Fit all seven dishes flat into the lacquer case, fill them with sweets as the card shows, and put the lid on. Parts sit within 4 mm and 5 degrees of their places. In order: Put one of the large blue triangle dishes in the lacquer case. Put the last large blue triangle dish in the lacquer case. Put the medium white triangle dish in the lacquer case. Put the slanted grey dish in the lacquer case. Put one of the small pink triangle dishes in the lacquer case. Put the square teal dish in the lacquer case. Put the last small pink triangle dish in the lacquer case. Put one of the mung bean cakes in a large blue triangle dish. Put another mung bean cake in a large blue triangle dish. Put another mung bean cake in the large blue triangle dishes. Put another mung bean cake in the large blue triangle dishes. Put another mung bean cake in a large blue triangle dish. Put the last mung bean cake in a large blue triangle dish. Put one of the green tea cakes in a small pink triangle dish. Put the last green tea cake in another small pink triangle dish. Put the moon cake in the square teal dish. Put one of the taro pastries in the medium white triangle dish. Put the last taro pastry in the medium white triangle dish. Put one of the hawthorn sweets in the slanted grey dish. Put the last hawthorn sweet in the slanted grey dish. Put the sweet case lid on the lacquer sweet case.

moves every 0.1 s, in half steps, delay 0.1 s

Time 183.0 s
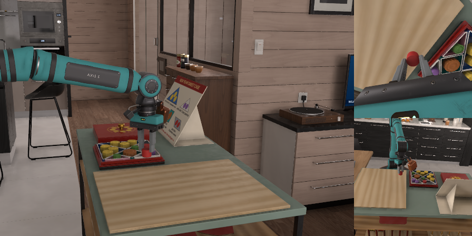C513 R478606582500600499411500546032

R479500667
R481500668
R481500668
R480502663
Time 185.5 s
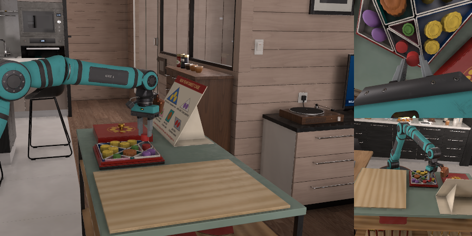C513 R472611639500600500411500546032

R498536499
R497528498500500500509
hold
hold
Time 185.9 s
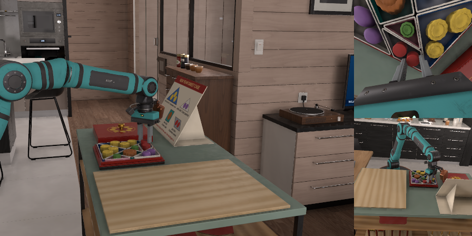C513 R472618639499600500411500546041

hold
R500498497
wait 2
R498482499
R496462502
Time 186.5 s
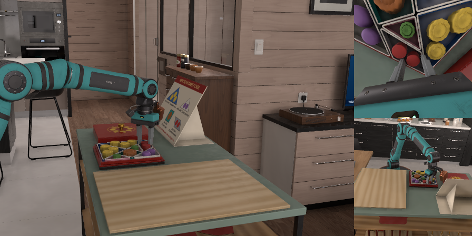C513 R472618638499600500411500546041

R490430515
R477408535501500498505
R456410572
R435428608
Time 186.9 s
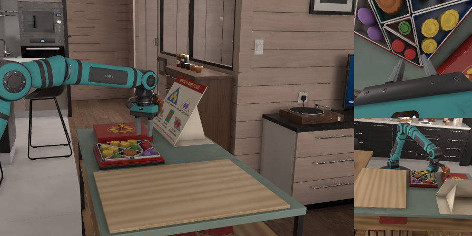C513 R470606643500600500411500546046

R419456634500498500500
R413478647
R411490650
R409496652
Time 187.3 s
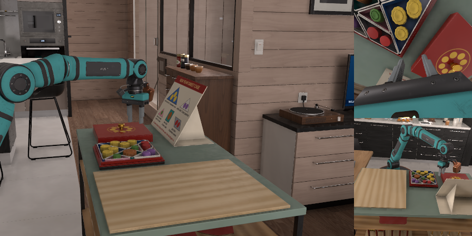C513 R459601663500600500411500545046

R412502648
R416506642
R428514618
R445520591
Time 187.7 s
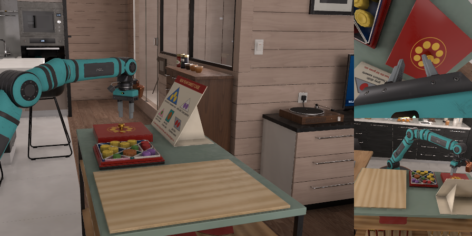C513 R444602689500600500411500545046

R465522556
R479518529
R489510512500498500500
hold
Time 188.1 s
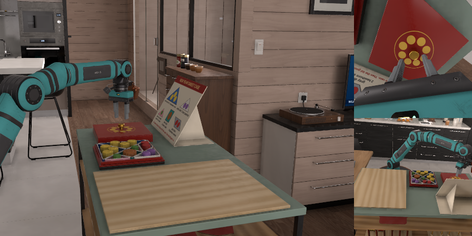C513 R439605697500600500411500545046

hold
hold
R500498497
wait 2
R498510499
R498524499
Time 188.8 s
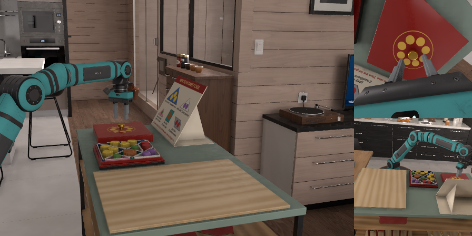C513 R439606697500600500410500545046

R498542499
R500550497
R498542496
R498530496
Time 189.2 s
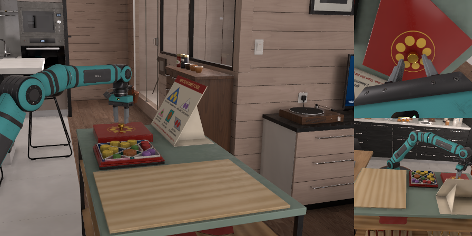C513 R439613697500600500410500545046

R497514498
R498506499
hold
R500498497500500500460
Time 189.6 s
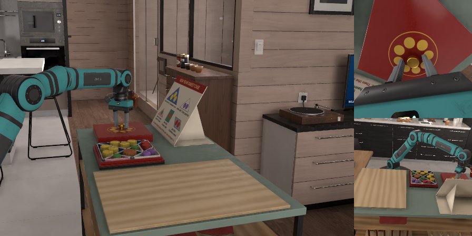C513 R439616697500600500410500545046

R500496497500500500460
R500496497500500500460
R498496499500500500490
R498496499500500500490
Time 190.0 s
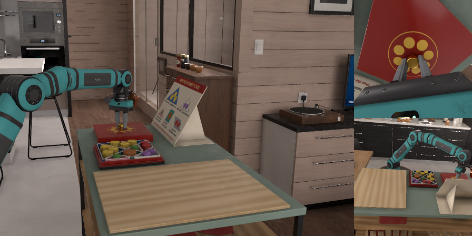C513 R439616697500600500410500545029

R498496499500500500490
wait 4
R497484498
R497472498
R497446498
R500426493
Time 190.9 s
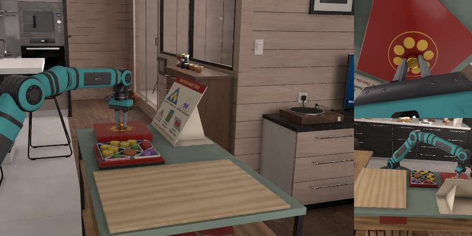C513 R439614697500600499410500545029

R505410472
R512410442
R519426408
R522448383
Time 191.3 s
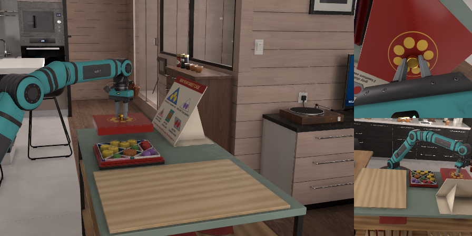C513 R441600690500600500410500544029

R525472368
R528484360
R528492360
R529494359
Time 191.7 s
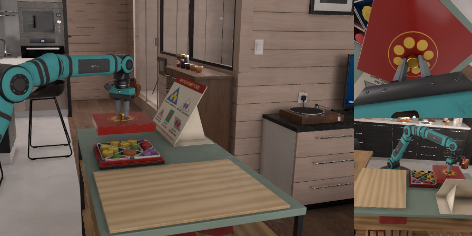C513 R445598669500600500410500544029

R528494360
R528494358
R528494358
R526498359
